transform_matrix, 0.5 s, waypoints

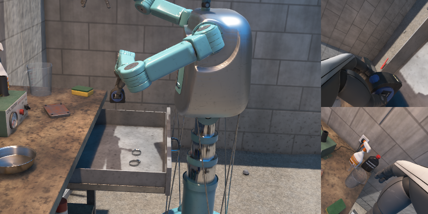R 534 -190 599, 0 0 -100, 100 0 0, 96, tips 15 -12 123, 21 106 124, 4 106 125. L 413 -36 219, 26 2 -97, -9 100 0, 25, tips 16 -26 124, 21 -67 125, 4 -67 125. Camera 214 1714 799, 0 -94 -34, -100 -2 5
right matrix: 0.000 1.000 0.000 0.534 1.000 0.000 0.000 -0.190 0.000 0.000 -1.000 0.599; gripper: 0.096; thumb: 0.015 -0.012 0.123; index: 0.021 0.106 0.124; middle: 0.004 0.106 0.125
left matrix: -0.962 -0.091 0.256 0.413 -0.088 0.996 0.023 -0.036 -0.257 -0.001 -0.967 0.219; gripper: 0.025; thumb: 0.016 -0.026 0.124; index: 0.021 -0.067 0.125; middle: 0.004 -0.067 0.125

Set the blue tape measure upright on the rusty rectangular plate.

right matrix: 0.000 1.000 0.000 0.534 1.000 0.000 -0.001 -0.190 -0.001 0.000 -1.000 0.599
left matrix: -0.780 -0.590 0.210 0.604 -0.570 0.808 0.150 0.035 -0.258 -0.003 -0.966 0.241; gripper: 0.010; thumb: 0.019 -0.066 0.106; index: 0.020 -0.041 0.114; middle: 0.004 -0.051 0.119
